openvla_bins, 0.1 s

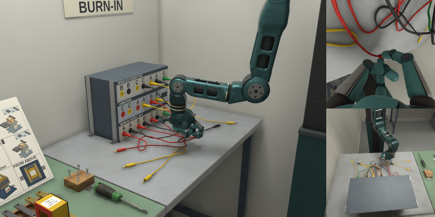R 127 111 1297, 50 63 60, 64 -73 23, 19, tips 0 30 106, 10 6 149, -11 6 150. Base. Camera 1441, -1 -94 -34

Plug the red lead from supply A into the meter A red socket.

122 126 120 132 112 117 33 128 128 128 128 128 128 128 128 128 128 128 128
